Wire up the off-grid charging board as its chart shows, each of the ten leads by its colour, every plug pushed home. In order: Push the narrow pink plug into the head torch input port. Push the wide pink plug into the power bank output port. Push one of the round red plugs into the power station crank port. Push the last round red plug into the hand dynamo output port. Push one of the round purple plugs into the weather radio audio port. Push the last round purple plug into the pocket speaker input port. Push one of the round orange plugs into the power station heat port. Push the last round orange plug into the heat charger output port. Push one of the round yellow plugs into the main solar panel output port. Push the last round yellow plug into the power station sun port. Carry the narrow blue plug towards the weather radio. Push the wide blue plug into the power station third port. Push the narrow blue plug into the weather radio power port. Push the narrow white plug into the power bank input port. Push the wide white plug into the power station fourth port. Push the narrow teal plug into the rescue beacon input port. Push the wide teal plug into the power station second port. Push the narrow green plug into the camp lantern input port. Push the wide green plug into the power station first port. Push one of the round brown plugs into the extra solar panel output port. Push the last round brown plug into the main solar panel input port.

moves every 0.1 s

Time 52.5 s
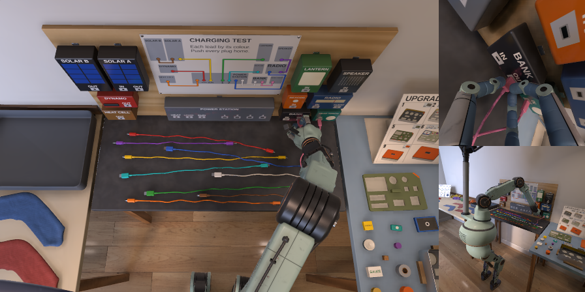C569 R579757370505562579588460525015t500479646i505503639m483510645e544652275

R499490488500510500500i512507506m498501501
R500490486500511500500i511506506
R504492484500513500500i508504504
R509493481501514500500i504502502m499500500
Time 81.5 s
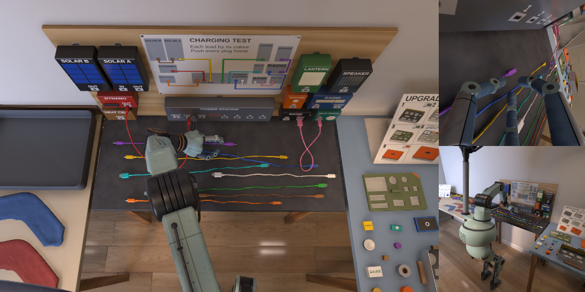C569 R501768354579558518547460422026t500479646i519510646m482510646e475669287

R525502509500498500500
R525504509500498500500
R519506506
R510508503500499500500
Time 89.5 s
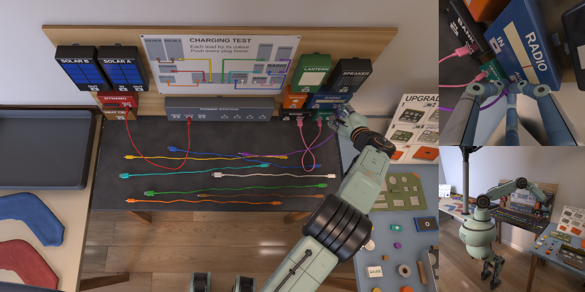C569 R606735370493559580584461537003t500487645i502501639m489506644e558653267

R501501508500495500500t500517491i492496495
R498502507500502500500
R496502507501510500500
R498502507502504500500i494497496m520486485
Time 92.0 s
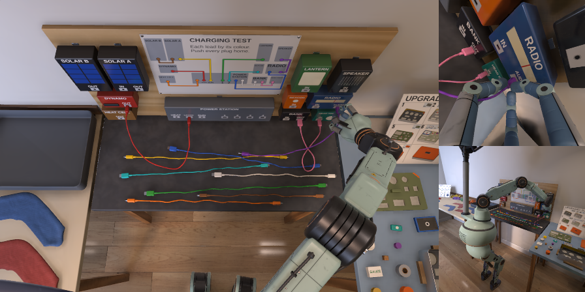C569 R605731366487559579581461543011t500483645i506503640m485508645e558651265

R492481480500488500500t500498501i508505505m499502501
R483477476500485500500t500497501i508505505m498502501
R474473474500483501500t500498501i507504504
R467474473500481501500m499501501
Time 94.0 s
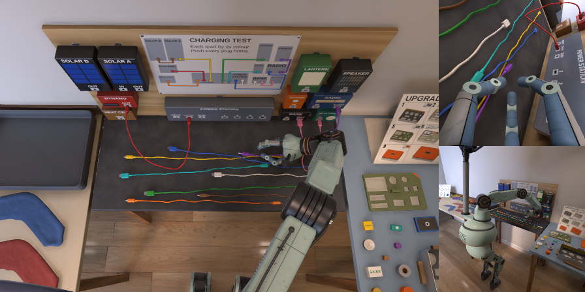C569 R544764347420559514488461591024t500480646i517510646m482510647e552678280

R494511501501495500500
R496507501500496500500
R498503501
R499501500
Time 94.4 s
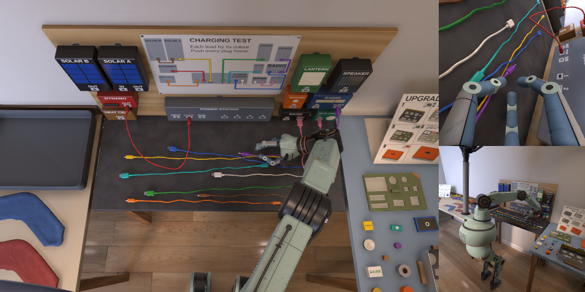C569 R542767347420559510483461590024t500480646i517510646m482510647e552683281

hold
R500501500
hold
R500500500500499500500
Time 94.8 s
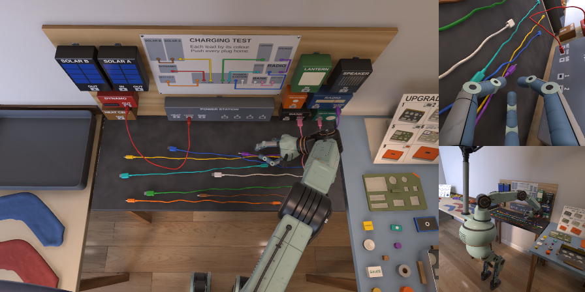C569 R542768347420559510483461590024t500480646i517510646m482510647e552683281

hold
R500500500500500500500
hold
R497500500
R484502499500501500500
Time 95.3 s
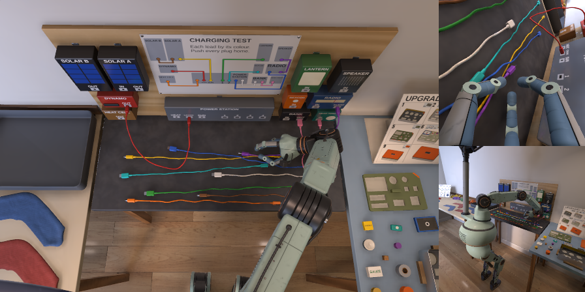C569 R541768347420559510482461590024t500480646i517510646m482510647e551683281

R471504498500502500500
R472505499500502500500
R480507499
R489509499500501500500
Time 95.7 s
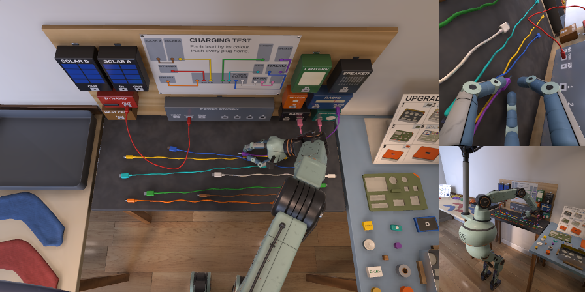C569 R530770347420558512485461591024t500480646i517510646m482510647e546677283

R496510500t500505500i497498501m504497500
R499509500
R499505500t500505500i496498500m505497500
Rt500504500i495497500m505497500
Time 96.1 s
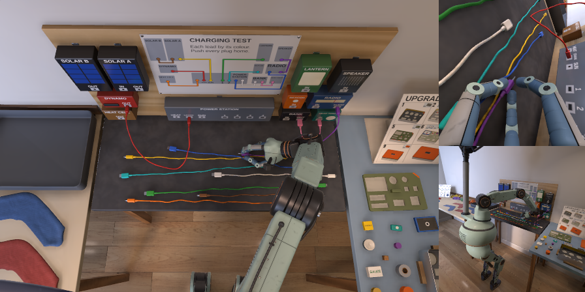C569 R529773347420558512485461591017t500484647i515509647m485508647e546679283

R500501501t500503499i496498498m504498498
R501500503500503500500t500507497i492495496m508495495
R501500505500505500500t500510495i489494494m512492493
R501500506500506500500
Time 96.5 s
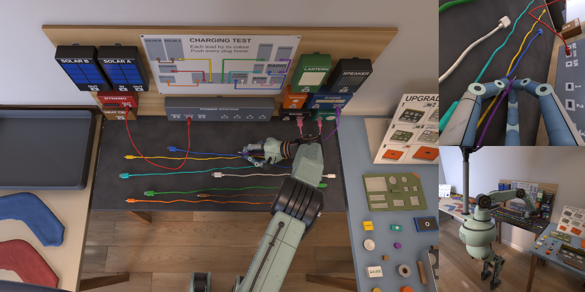C569 R529774348420558515489461591006t500487646i506504643m491509645e546678283

R501500507500506500500
R501500507500506500500
R501500506500506500500
R501500506500506500500
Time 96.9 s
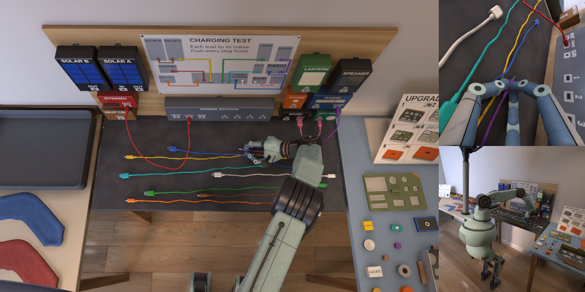C569 R530774351422558522497461592004t500487646i504502642m492509645e546677283

R501500506500506500500t500507497i499499499m506492496
R501500506500506500500t500506497i500500501m504493497
R501500506500505500500t500505498i500500501m503495498
R500499504500503500500t500502499i499500500m501498499
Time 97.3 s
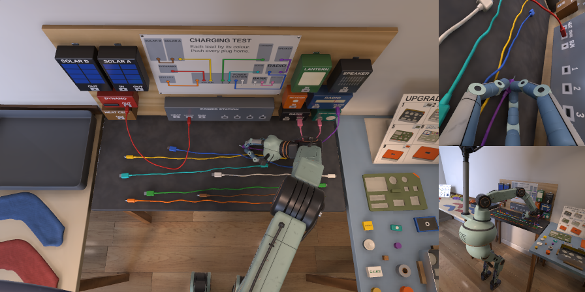C569 R530774354424558529505461592004t500487646i505502643m492509646e546676283

R500498501t500499500i501500499m499500500
Rt500497500i503502500m497501500
Rt500495500i505503500m496502500
Rt500494499i509505502m493502500
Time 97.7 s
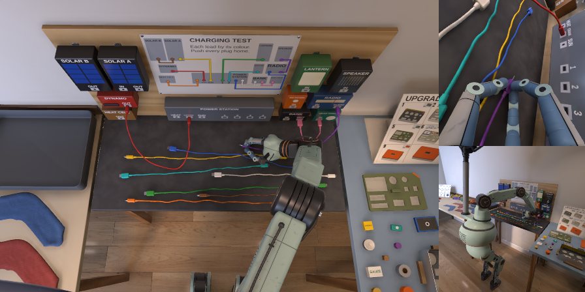C569 R530773354424558529505461592010t500483647i507504643m489510646e546675283

R499501501t500496500i509505503m494501501
R499502501i507504503m496500501
R500503500t500505501i500500503m502496501
R500503500t500510500i498499501
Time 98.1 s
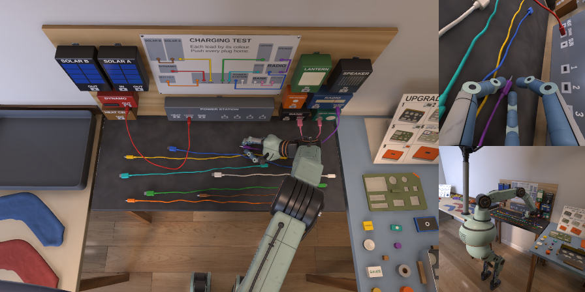C569 R530774354424558529505461592021t500481646i515508646m484510647e546676283

R500503500t500505500i496498500m504497500
Rt500505500i495497500m505496500
R500502500t500502499i497499499m503497498
R500503500t500505498i494497497m506494496
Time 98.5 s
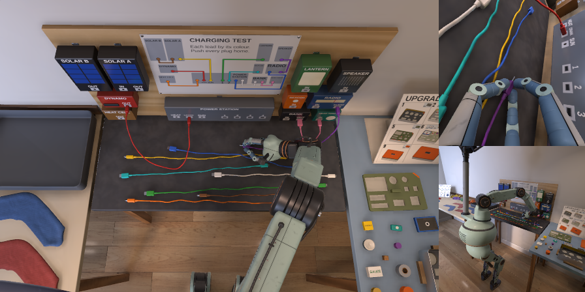C569 R530774354424558529505461592010t500487647i510506647m488509648e546676283

Rt500508496i492495494m510492493
Rt500507496i493496495m510491493
R500502501t500508496i494497497
Ri497498498m509490494
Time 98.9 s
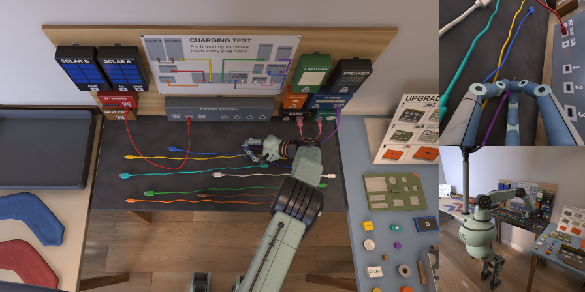C569 R530775354424558529505461592004t500489646i504503642m489509646e546677283

Ri497499499
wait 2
R500500500t500504498i498499499m504495497
R500499500t500500499i500500499m501500500
R500497501t500498500i502501500m498501500
R500496500t500496500i504502500m497502500
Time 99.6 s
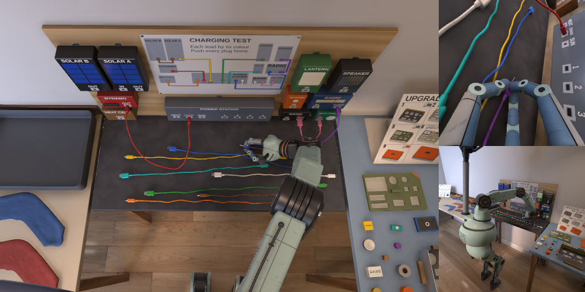C569 R530774354424558529505461592006t500487646i505503642m488510646e546676283

R502497499t500494500i508504502m494502500
R504499498t500494500i509505503m494501500
R503501499i508505503m497499500
R501502500t500503501i501501503m504495500
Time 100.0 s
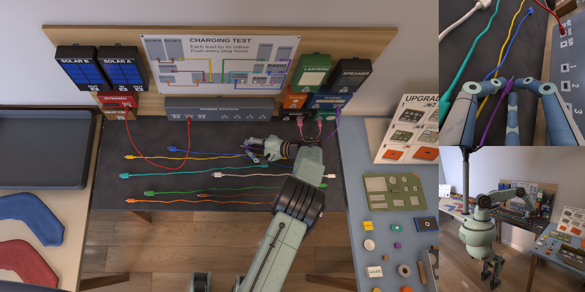C569 R531773354424558529505461592021t500481646i513507645m483511646e546676283

R500503500t500509501i499500502m508494500
R500503500t500504500m505496500
R500503500t500503500i496498500m502499500
Rt500502499i498499499m502498498
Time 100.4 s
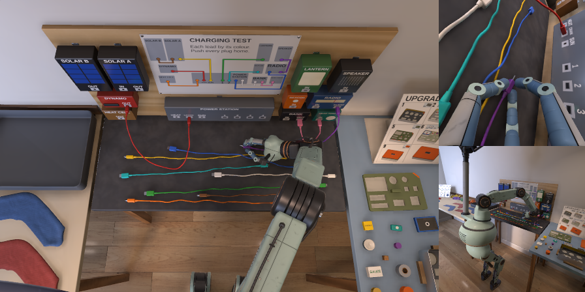C569 R531774354424558529505461592012t500486646i512507647m488508647e546677283

R500503500t500506498i495497497m506495496
Rt500508496i492495495m510492494
Rt500508496i492495495m511491494
hold
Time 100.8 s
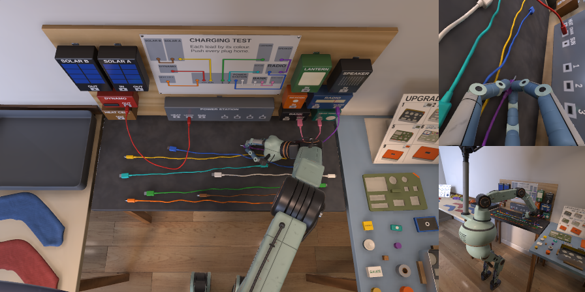C569 R531775354424558529505461592006t500489646i506503643m489509646e546677283

Rm509490494
Ri498499499m509489494
hold
hold
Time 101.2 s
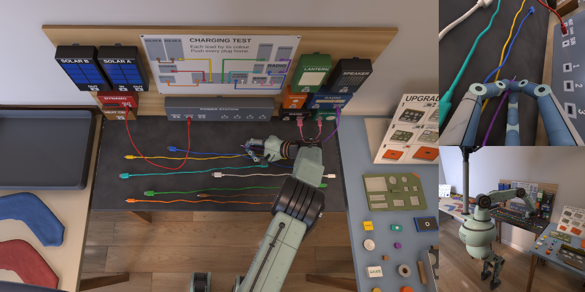C569 R531775354424558529505461592004t500489646i504502642m489509646e546677283

R500493500500504500500t500511495i493497496m514486490
R501483500500508500500t500513493i491496494m516485488
R506474499501511500500t500511494i494498496m514486490
R513471499501512500500t500509495i498499499m511488492
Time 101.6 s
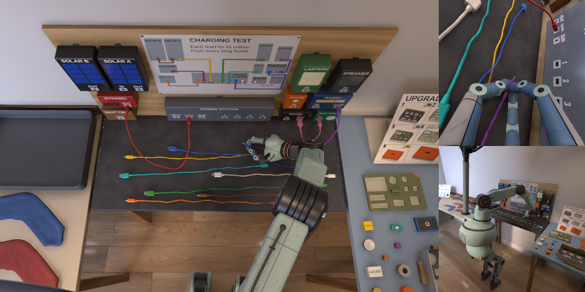C569 R532770354427558535513461591003t500489646i502502641m489508646e546668281

R523466500500513500500
R530463501500514500500i499500500m511487492
R534462502500515500500
R535462502500516500500
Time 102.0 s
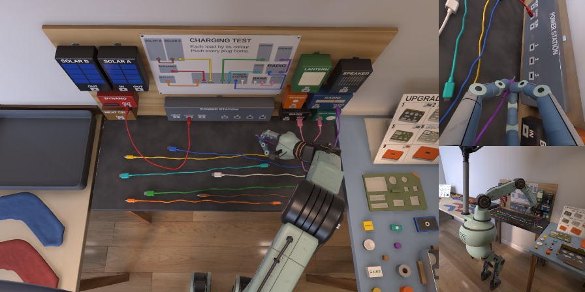C569 R545753355437558552534460585003t500488646i503502641m489508646e548653274

R537462502500516500500
R537462501500516501500
R536464501500516501500
R537464502501516500500
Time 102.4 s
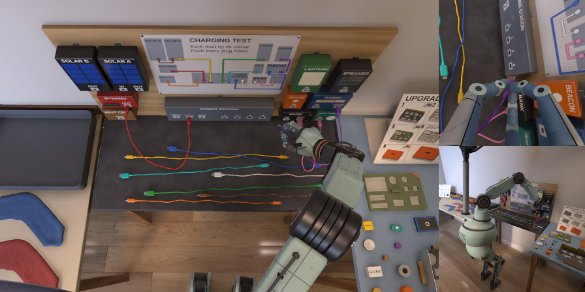C569 R559738355450558564552461576003t500488646i503502641m489508646e549642266

R538464502501515500500
R538464502500516500500t500510495m510486492
R538466502500516500500
R538466502501516500500
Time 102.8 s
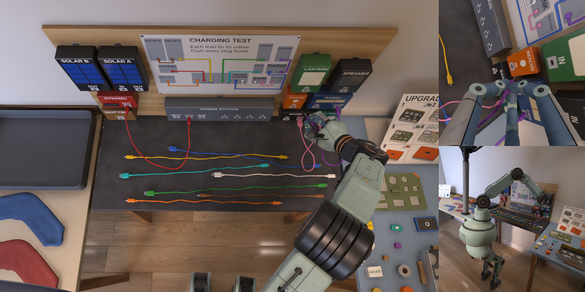C569 R578721357468557576570460559003t500488646i503502641m489507646e548634259

R540467502501516500500
R538470503500515500500
R533475504500514500500
R525482506501512500500
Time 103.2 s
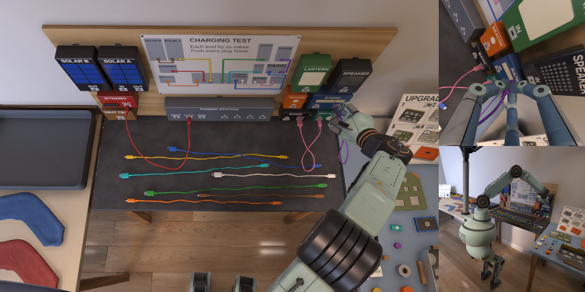C569 R594709358484557581580460544003t500488646i502502641m489507646e548630255

R514491510501510500500t499512494i498499499m513485490
R507498513500508499500t500511494i500501500m511486491
R502502514500507499500
R500502512500506500500
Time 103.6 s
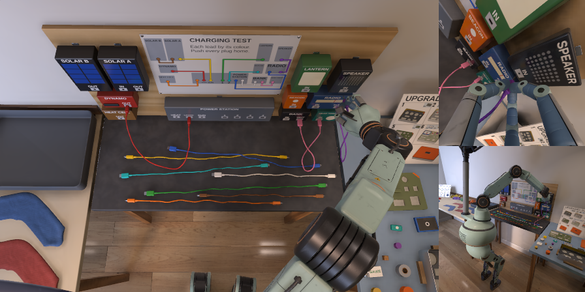C569 R600706363496557582586460531003t500488646i503502641m489507646e547630257

R499502508500504500500
R500502504t499507497i505502503m507490495
Rt499507497
R500500501500501500500i501500501m508491495
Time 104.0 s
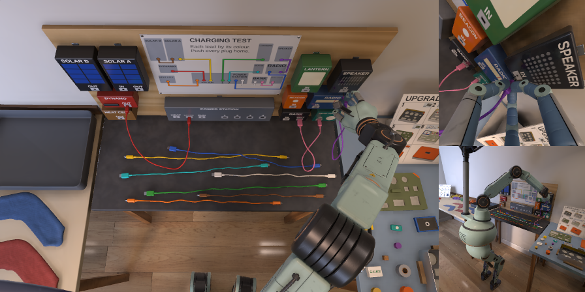C569 R600706365499557582587460528006t500487646i506504643m489507646e547631258

Ri499499499
hold
hold
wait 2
R500501503501502500500
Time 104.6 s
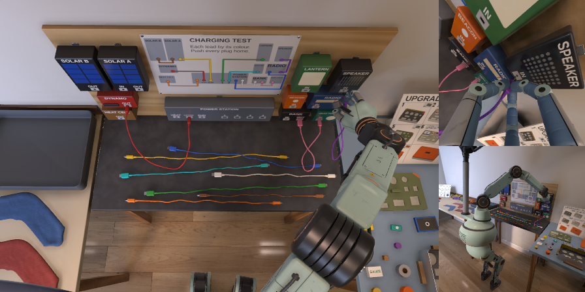C569 R600706366500557582587460528005t500487647i505503643m489507646e546631258

R500501506501503500500
R501502506
R502503504500501500500
R502503503
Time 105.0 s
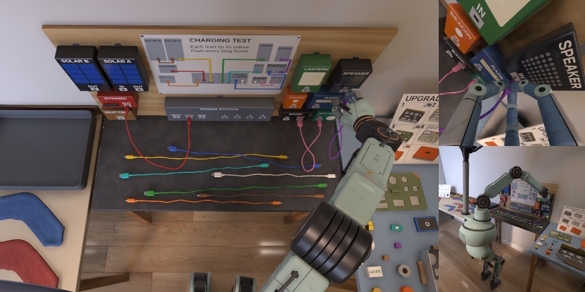C569 R600707368502556583588460525005t500487647i505503643m489507646e546632259

R502502503
R501501504
R500500504
R499500504t500509496i499499499m509491494
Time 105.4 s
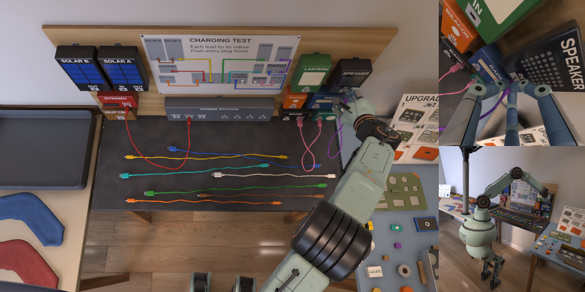C569 R601708369503556583588460524005t500487647i505503643m488507646e547633260

R499500505t500510495i497498498m510489493
Rt499512494i495497497m512488492
Rt499513494i494497497m513487491
Rt499514493i495497497m514486490
